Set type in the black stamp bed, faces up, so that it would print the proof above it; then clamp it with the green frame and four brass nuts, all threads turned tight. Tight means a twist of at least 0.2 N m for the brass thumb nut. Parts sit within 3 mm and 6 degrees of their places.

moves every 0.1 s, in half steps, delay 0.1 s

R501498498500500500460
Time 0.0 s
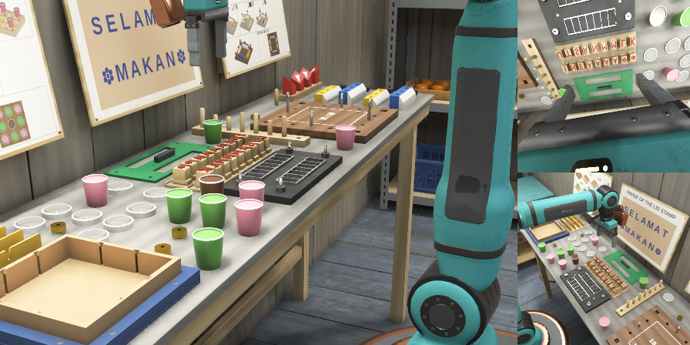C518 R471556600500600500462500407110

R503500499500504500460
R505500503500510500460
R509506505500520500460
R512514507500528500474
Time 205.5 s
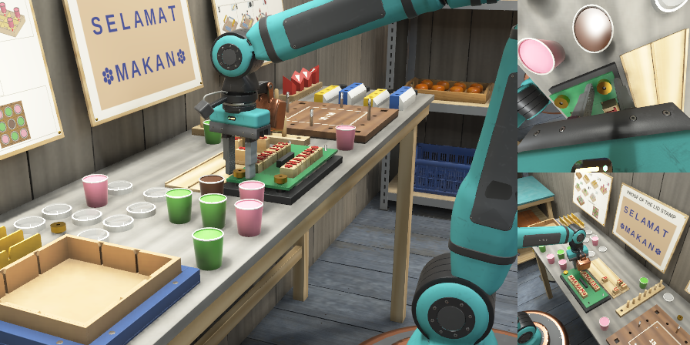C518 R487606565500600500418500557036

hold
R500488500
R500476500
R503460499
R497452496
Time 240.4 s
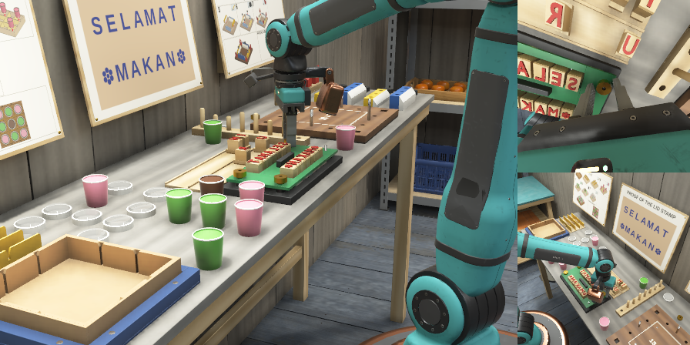C518 R513606619500600500467500594033

R501498498502366501500
R501498498502368501500
R501498498500368500500
R501498498500366500500
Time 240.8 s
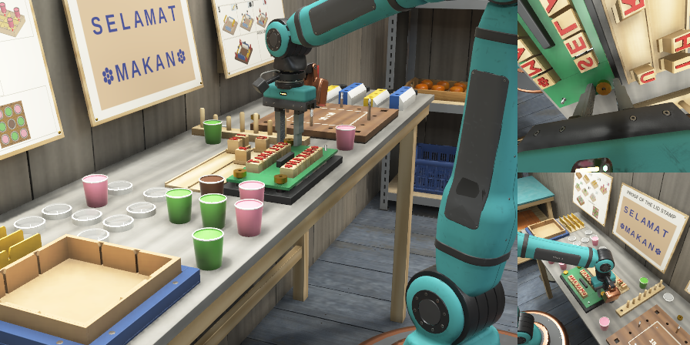C518 R513606619500600500409500541033

R501498498500366500500
R503496499500366500500
R503498499500366500500
R501498498499366502500
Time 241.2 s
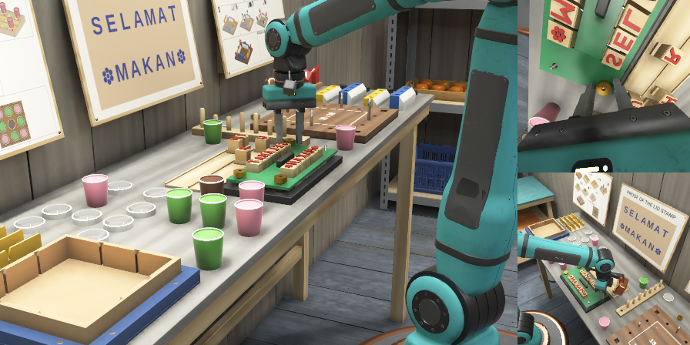C518 R513606619501600500408501461033

R501498498499368502500
R501498498499368502500
R503498499500368500500
R503498499500366500500
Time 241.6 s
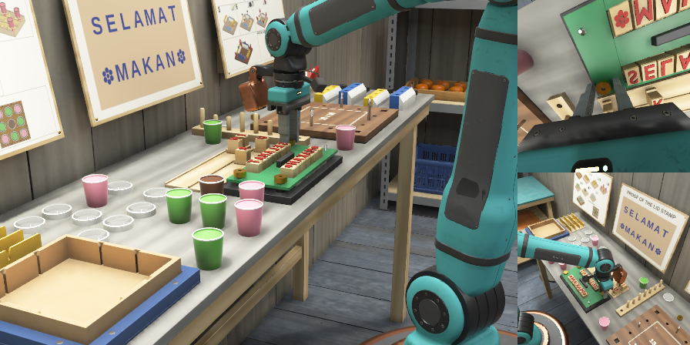C518 R513606619500600500465500406033

R501498498500366500500
R501498498500366500500
R500498500500366500500
R500498500500366500500
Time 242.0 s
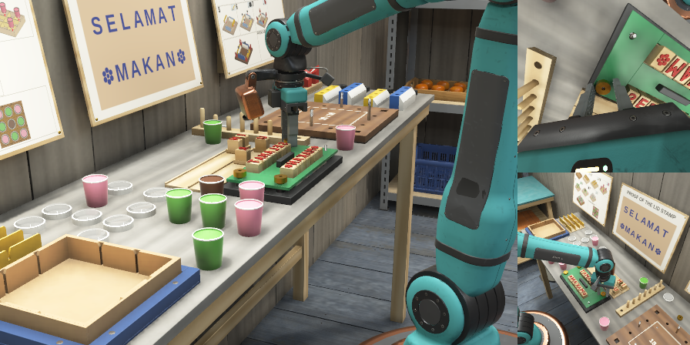C518 R513606619500600500545500411033

R501498498500366500500
R501498498500368500500
R501498498500368500500
R501498498500366500500
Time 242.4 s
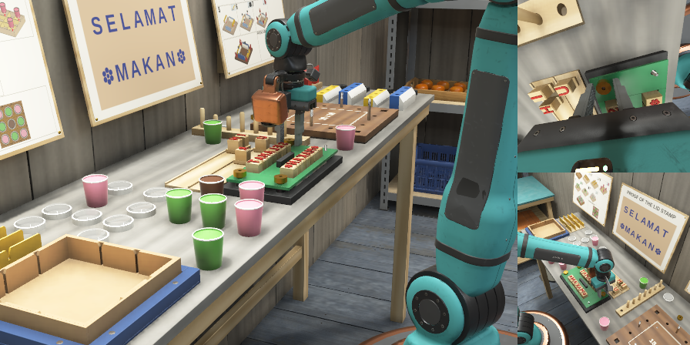C518 R513606619500600500596500472033

R501498498500374500482
R503498499500414500500
R503498499501466498500
R501498498501536498500
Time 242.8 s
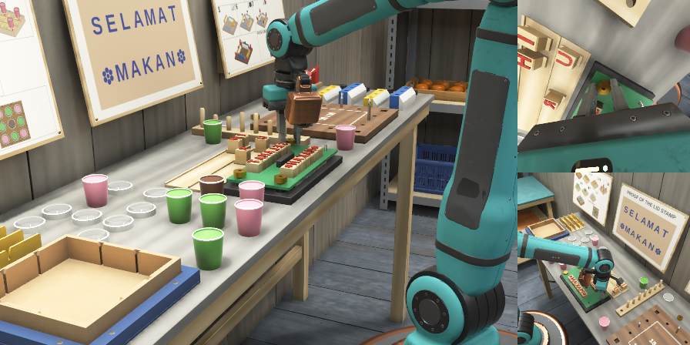C518 R513606619499600500593501537024

R501498498500590500500
R501498498500622500500
R501498498500632500500
R501498498500632500500
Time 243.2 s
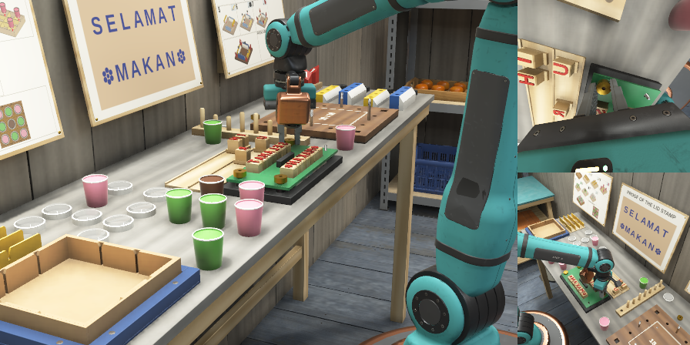C518 R513606619500600500599500486023

R501498498499634502500
R501498498499634502500
R501498498500634500500
R501498498500634500500
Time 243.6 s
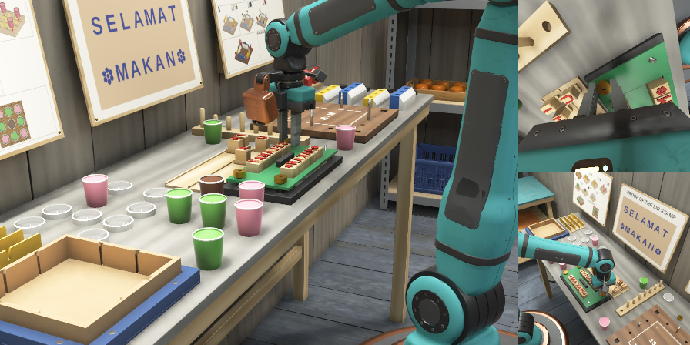C518 R513606619500600500557500418023

R501498498500634500500
R501498498500634500500
R501498498500634500500
R501498498500634500500
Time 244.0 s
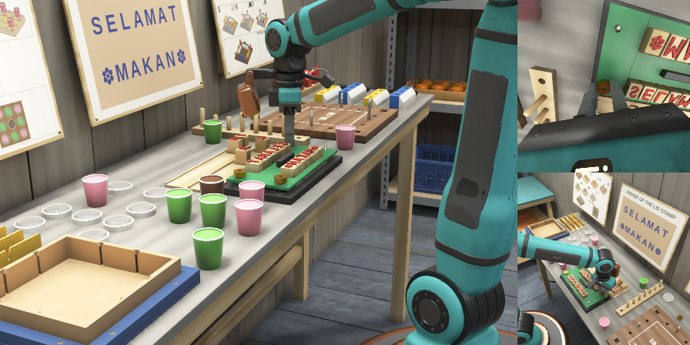C518 R513606620500600499479500402023

R502498497500634500500
R502498497500634500500
R502498497500634500500
R502498497500634500500
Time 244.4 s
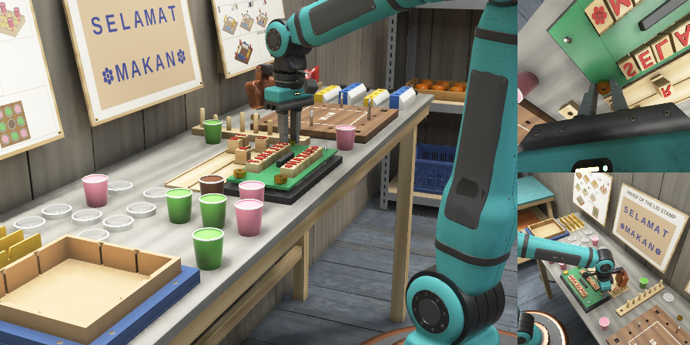C518 R513606620500600499414500449023

R502498497500634500500
R502498497500634500500
R502498497500630500500
R501498498500612500500
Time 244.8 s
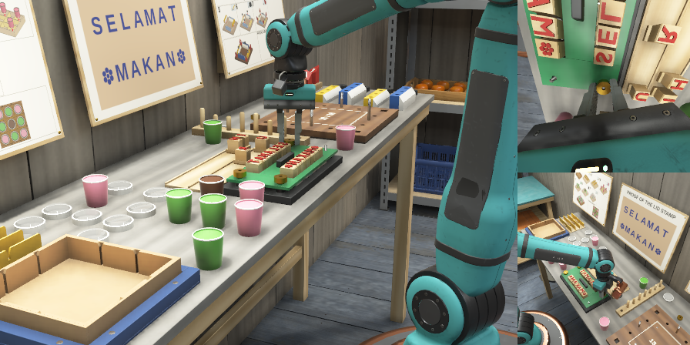C518 R513606620500600500404500528023

R501498498500590500500
R501498498500574500500
R501498498500568500500
R499498497500566500500
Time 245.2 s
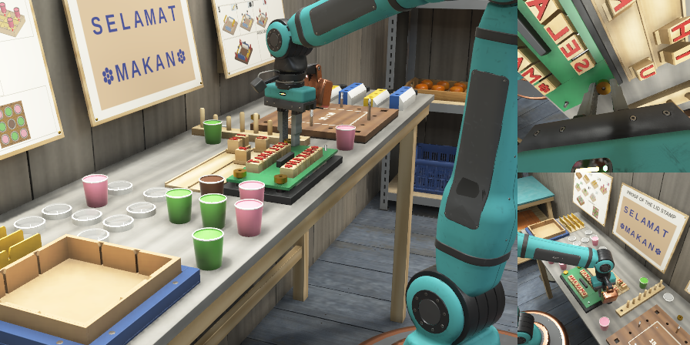C518 R513607620500600500433500574023

R499498497500566500500
R499498497500566500500
R501498498500566500500
R501498498500566500500
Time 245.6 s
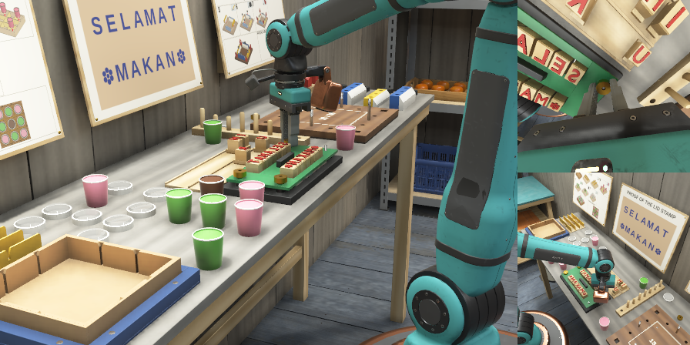C518 R513607620500600500468500595023

R501498498500564500500
R501498498500486500500
hold
hold
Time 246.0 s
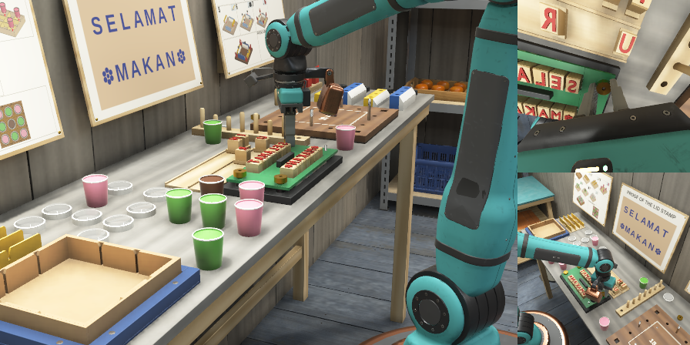C518 R513607620500600500485500599024

hold
hold
R501498498500530500500
R501498498500558500500
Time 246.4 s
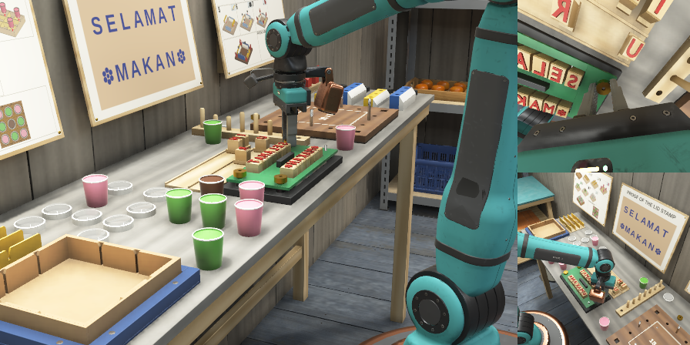C518 R513607620500600500478500597023

R501498498500556500500
R503498499500532500500
hold
hold
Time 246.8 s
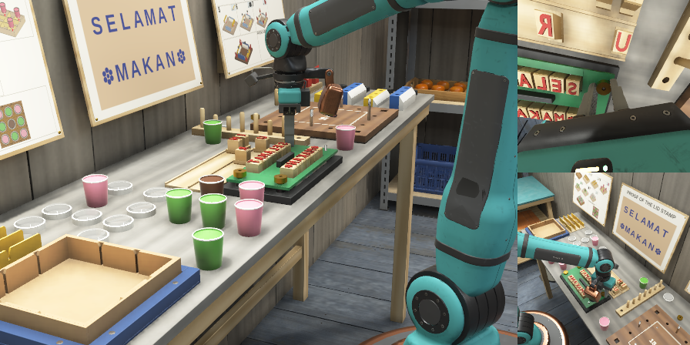C518 R513607620500600500504500600024

hold
R501498498500502500512
hold
hold
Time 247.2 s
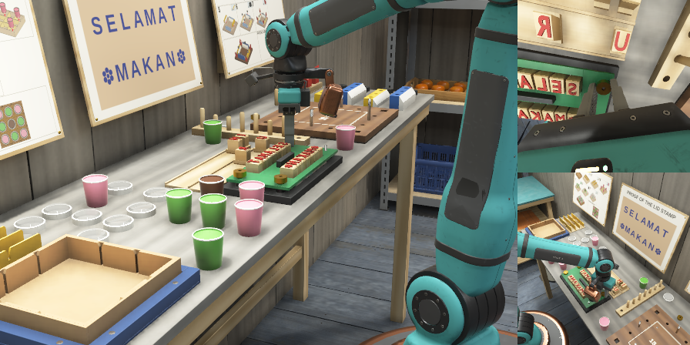C518 R513607619500600500505500600036

hold
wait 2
R501486498
R501474498502500501500
R501458498
